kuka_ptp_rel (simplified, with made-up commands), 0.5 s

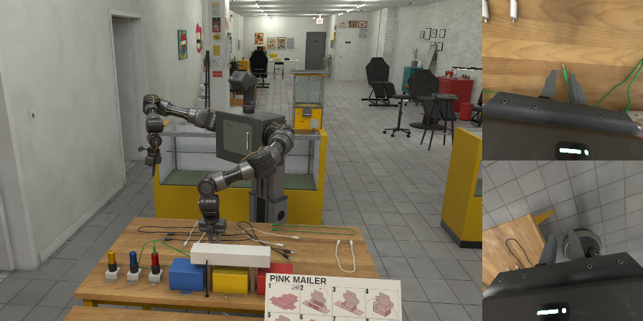R joints 116 54 -125 128 -75 -3 -145, 421 -392 203, 8 -12 -99, -82 -57 0, 23. L joints 88 32 -111 81 -71 14 -8, 529 276 87, -19 -9 -98, -53 85 3, 23. Torso joints 839. Base. Camera 1532 1474 943, -66 -69 -30, -72 70 0

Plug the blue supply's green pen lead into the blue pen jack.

R: PTP_REL {A1 -0.47, A2 0.02, A3 -0.13, A4 -0.17, A5 0.28, A6 -0.46, A7 -0.16}
L: PTP_REL {A1 -2.47, A2 5.41, A3 3.34, A4 3.85, A5 3.05, A6 -5.19, A7 17.59}
SET_torso({t1 3.0})
